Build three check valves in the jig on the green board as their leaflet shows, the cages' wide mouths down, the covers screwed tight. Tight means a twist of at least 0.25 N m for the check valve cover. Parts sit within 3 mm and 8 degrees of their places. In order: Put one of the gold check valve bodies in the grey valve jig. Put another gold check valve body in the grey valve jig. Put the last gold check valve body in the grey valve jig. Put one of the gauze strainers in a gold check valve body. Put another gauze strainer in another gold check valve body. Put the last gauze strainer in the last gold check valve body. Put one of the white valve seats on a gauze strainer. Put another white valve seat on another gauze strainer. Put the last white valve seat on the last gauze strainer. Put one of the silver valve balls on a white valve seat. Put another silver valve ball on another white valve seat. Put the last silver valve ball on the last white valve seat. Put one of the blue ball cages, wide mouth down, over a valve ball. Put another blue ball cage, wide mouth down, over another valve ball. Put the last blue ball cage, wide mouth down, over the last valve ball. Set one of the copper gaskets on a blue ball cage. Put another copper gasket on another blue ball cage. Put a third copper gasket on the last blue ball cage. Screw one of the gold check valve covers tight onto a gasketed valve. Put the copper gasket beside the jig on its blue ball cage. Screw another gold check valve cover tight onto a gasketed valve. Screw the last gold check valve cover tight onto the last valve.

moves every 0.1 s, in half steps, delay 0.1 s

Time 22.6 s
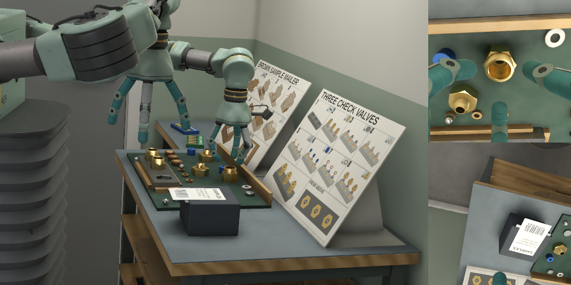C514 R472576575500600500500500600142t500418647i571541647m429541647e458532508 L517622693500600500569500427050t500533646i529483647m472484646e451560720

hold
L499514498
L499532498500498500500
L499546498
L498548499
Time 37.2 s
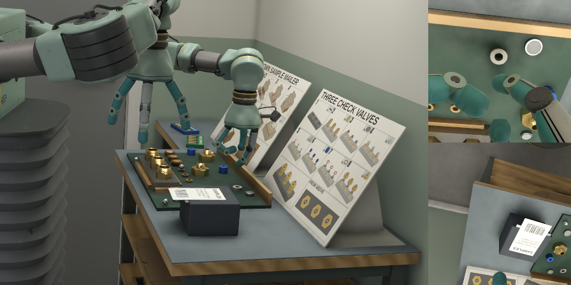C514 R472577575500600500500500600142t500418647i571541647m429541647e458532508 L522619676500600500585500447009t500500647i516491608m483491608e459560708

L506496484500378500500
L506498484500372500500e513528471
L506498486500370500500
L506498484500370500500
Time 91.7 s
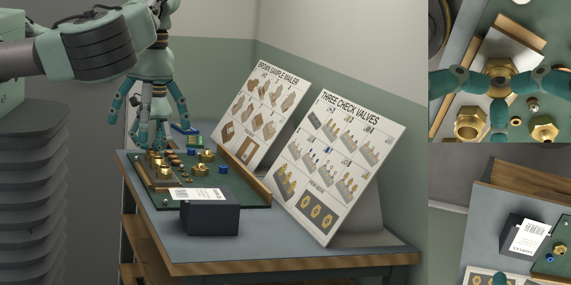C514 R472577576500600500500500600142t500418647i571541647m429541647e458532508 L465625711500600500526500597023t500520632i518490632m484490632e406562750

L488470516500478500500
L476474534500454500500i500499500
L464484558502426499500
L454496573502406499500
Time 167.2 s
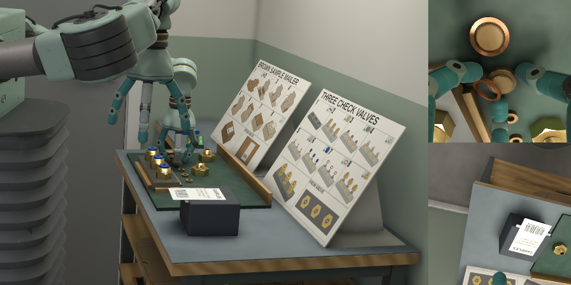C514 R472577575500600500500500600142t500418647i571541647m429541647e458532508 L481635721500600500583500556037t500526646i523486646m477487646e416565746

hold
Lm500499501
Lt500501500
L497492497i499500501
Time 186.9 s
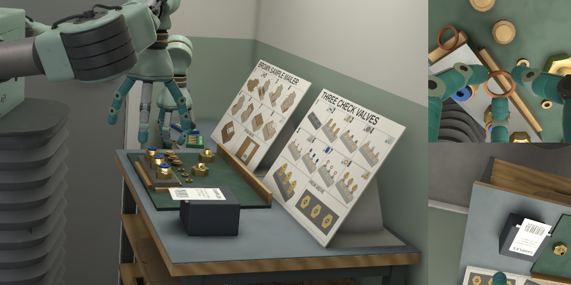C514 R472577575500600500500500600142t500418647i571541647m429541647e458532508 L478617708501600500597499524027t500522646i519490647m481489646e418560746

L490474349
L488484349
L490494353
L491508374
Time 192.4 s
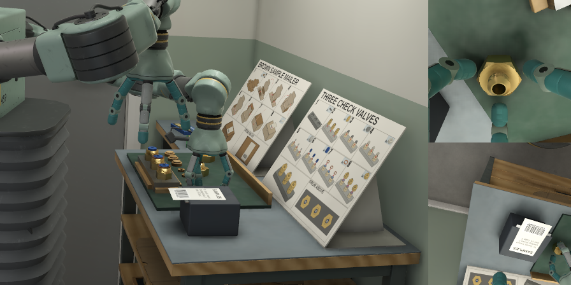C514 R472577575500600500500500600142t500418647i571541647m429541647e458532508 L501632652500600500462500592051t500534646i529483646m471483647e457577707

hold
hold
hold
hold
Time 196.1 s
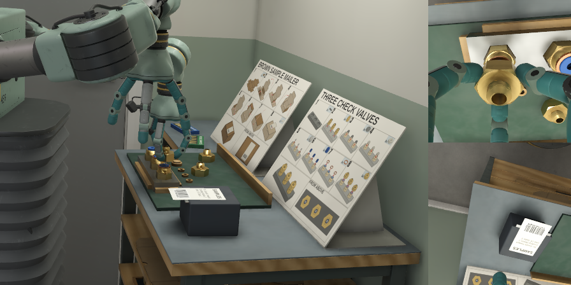C514 R472577575500600500500500600142t500418647i571541647m429541647e458532508 L476617672500600500434500575035t500526646i523487646m478487646e439570731

hold
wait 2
L498500499
L496504499
L496508499
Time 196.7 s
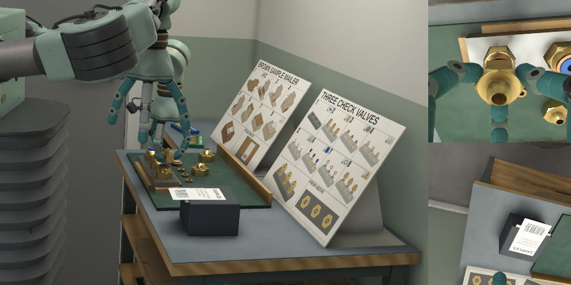C514 R472577575500600500500500600142t500418647i571541647m429541647e458532508 L476617673500600500434500575035t500526646i523487646m478487646e439570731

L496508499
L498508499
L498508499
L499508498
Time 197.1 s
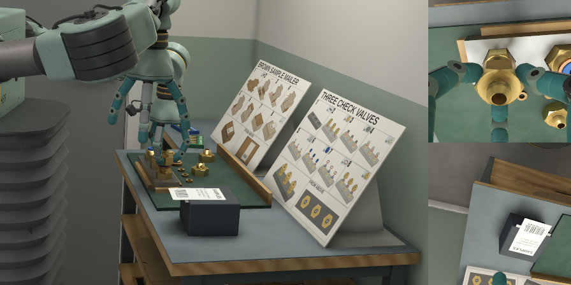C514 R472577575500600500500500600142t500418647i571541647m429541647e458532508 L476619673500600500434500575035t500526646i523487646m478487646e438571731

L499508498
L498508499
L498508499
hold
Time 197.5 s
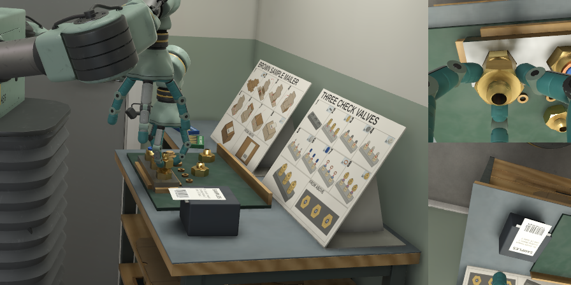C514 R472577575500600500500500600142t500418647i571541647m429541647e458532508 L476621672500600500434500575035t500526646i523487646m478487646e438572731

L498502501
hold
hold
L498498499500546500500
L498498499500592500500
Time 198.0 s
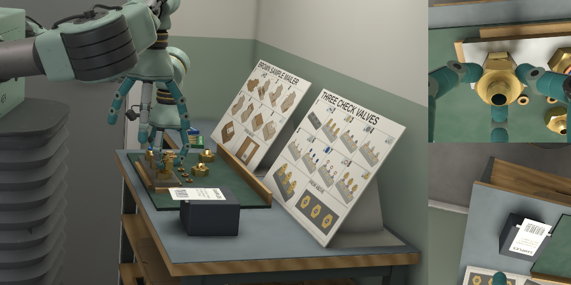C514 R472577575500600500500500600142t500418647i571541647m429541647e458532508 L476622673500600500434500575035t500526646i523487646m478487646e438572731

L498498499500634500500
L498498499500650500500
L498498499500654500500
L498498499500656500500
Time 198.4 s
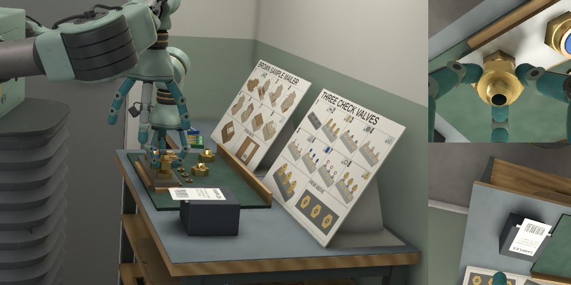C514 R472577575500600500500500600142t500418647i571541647m429541647e458532508 L476622672500600500494500600035t500526646i522486646m478488646e439567732

L498498499500656500500m517507492
L496498499500658500500
L496498501500658500500
L496498501500658500500
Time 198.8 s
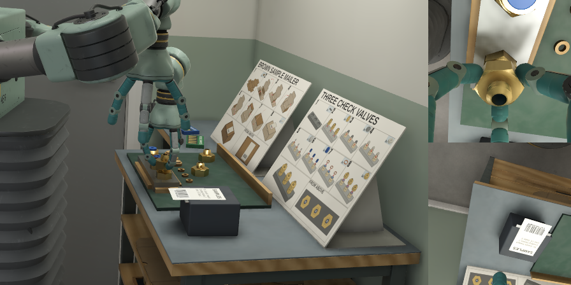C514 R472577575500600500500500600142t500418647i571541647m429541647e458532508 L476622672500600500570500571035t500526646i522486646m478487646e439562732

L496500501500656500500
L498500501500656500500
L498498501500656500500
L498498501500658500500
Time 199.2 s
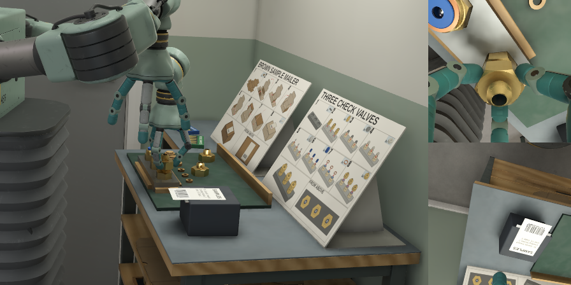C514 R472577575500600500500500600142t500418647i571541647m429541647e458532508 L476622672500600500600500495035t500526646i522486646m478487646e440557732

L498498501500658500500
L498498501500658500500
L498498501500656500500
L498498501500656500500
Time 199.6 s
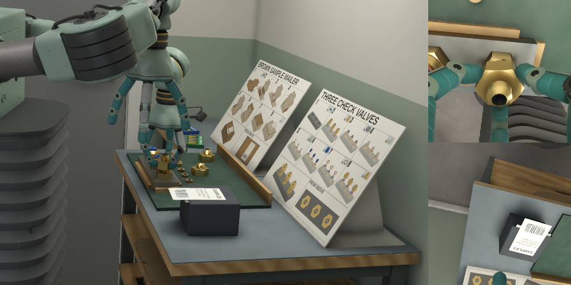C514 R472577575500600500500500600142t500418647i571541647m429541647e458532508 L476622672500600500563500422035t500526646i522486646m478487646e440552732

L498498501500656500500
L498498501500658500500
L498498501500658500500
L498498501500658500500
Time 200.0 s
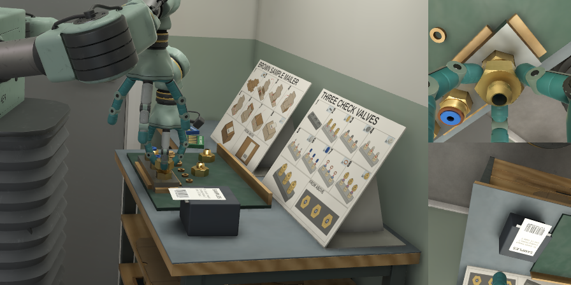C514 R472577575500600500500500600142t500418647i571541647m429541647e458532508 L476622672500600500484500401035t500526646i522486646m478487646e440548732

L500498500500658500500e506468492
L499498498500656500500
L499498498500656500500
L498498499500650500500
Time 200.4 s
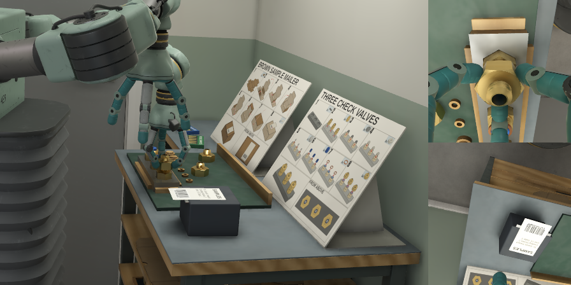C514 R472577575500600500500500600142t500418647i571541647m429541647e458532508 L476622673500600500416500446035t500526646i522486646m478487646e441543731

L498498499500612500500
Li485511493
hold
hold
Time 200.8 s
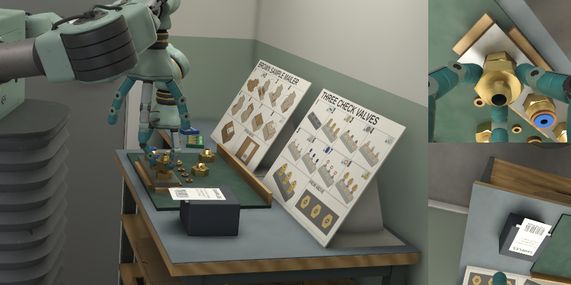C514 R472577575500600500500500600142t500418647i571541647m429541647e458532508 L476622673500600500400500501035t500526646i522487646m478487646e441541730

hold
L498498499
L498500499t500491497i488508495m513506495
Lt500497499i496503499m505502499
Lt500501500i501500500m499500500
Lt500502500i502499500m498499500
L498500499500492500500t500503500i503499500m498498500
L498498499500452500500t500504500i503498500m497498500
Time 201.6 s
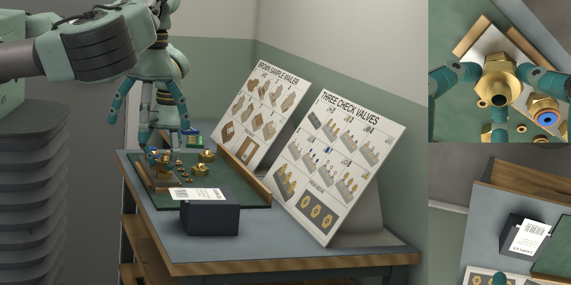C514 R472577575500600500500500600142t500418647i571541647m429541647e458532508 L476622672500600500400500502040t500528646i525486646m476486646e441541730

L498496499500404500500
L498496501500366500500t500503500i502499500m497499500
L498498501500346500500m498499500
L498498501500340500500i501499500
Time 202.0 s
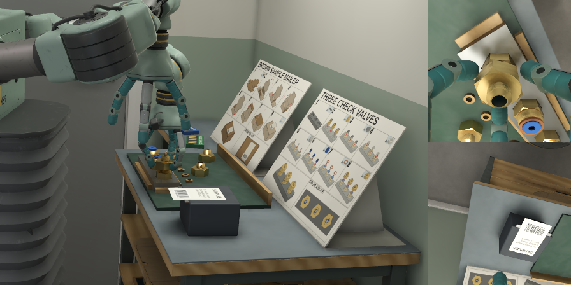C514 R472577575500600500500500600142t500418647i571541647m429541647e458532508 L476622672500600500410500456047t500532646i527484646m473484646e441544731

L498498499500338500500
L498498499500338500500m499500500
L499496498502338499500
L498496499502336499500e501524502
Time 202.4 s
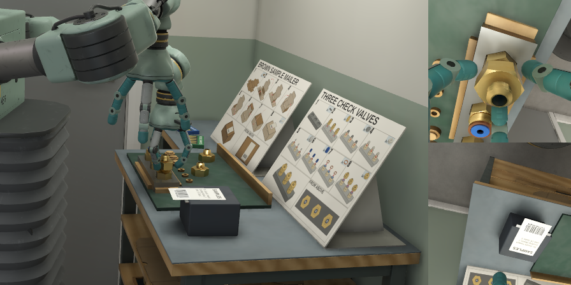C514 R472577575500600500500500600142t500418647i571541647m429541647e458532508 L476622672500600500475500403049t500532646i528483646m472484646e440549732

L498498499502336499500
L498498499499336498500t500501500
L498498499499338498500
L498498501500338500500
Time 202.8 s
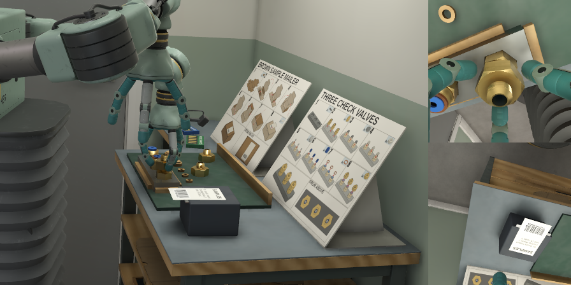C514 R472577575500600500500500600142t500418647i571541647m429541647e458532508 L476622672500600500559500419049t500533646i528483646m472484646e440553732

L498498501500338500500
L498498499500336500500
L498498499500336500500
L498496499500338500500
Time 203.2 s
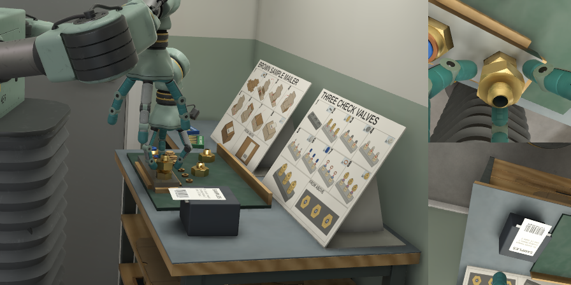C514 R472577575500600500500500600142t500418647i571541647m429541647e458532508 L476622673500600500600500493050t500533646i528483646m472484646e439558732

L498496499500338500500
L499498498500338500500
L498498499500336500500
L498498499500336500500
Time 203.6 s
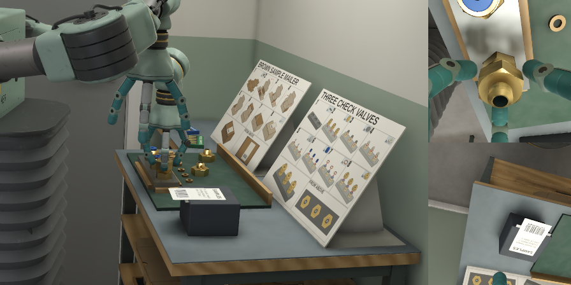C514 R472577575500600500500500600142t500418647i571541647m429541647e458532508 L476622673500600500570500572050t500533646i528483646m472484646e439564732

L498498499500336500500e500530494
L498498499500338500500
L498498499500346500500
L500496500500386500500
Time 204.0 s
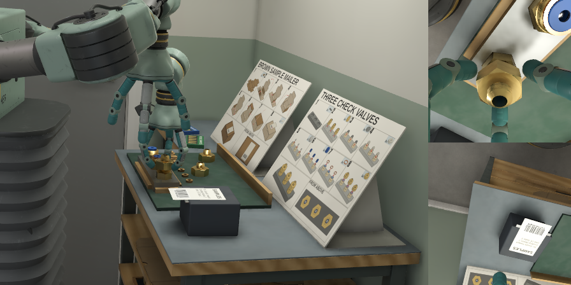C514 R472577575500600500500500600142t500418647i571541647m429541647e458532508 L476622672500600500490500599050t500533646i528483646m472484646e438569732

hold
L500496500500472500500
L498498499
hold
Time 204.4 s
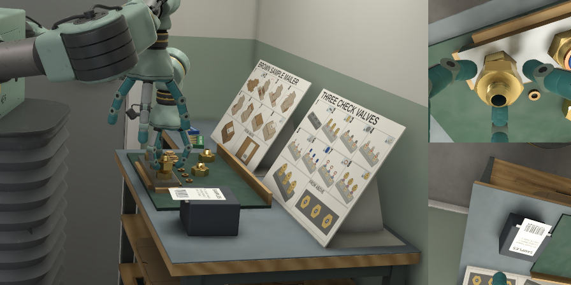C514 R472577575500600500500500600142t500418647i571541647m429541647e458532508 L476622673500600500452500588050t500533646i528483646m472484646e438571731

hold
Lt500496500i497502500m504502500
Li496503500
L498498499500502500500t500496500m504502500
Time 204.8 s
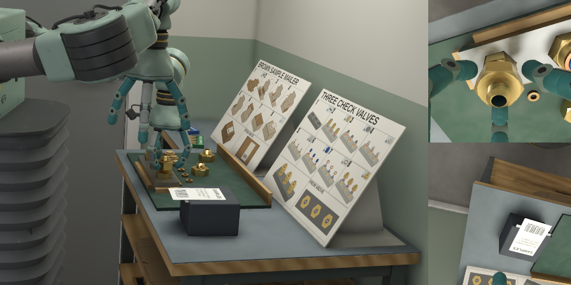C514 R472577575500600500500500600142t500418647i571541647m429541647e458532508 L476622673500600500452500588044t500530646i526485646m474485647e438571731

L498498499500510500500t500496500i496502500m504502500
L498498499500550500500t500496500i496502500m504502500
L498496499500596500500t500496500i496502500m504502500
L498498501500634500500t500498499i497502499m503502499
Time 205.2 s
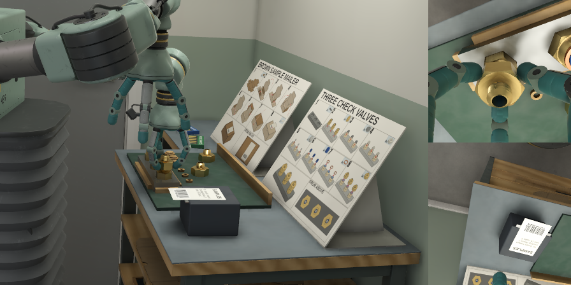C514 R472577575500600500500500600142t500418647i571541647m429541647e458532508 L476622672500600500470500595038t500527647i523486647m476487647e438570731

L498498501500652500500t500493497i492506496m510505496
L498498501500658500500t500488495i486510492m516508492
L498496499499662498500t500487495i484511492m518509492
L498496499499662498500
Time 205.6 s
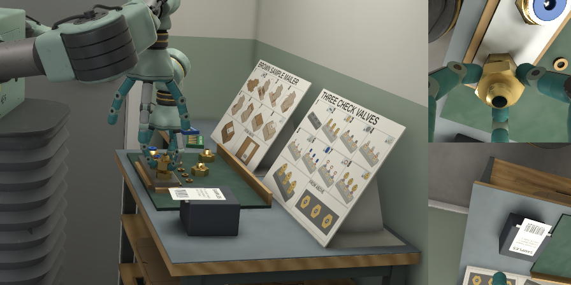C514 R472577575500600500500500600142t500418647i571541647m429541647e458532508 L476623672500600500550500587036t500526646i522486646m477488646e439564732

L498496499499664498500i485510493
L498496499500664500500m517508493
L498496499502664499500
L498496499502662499500
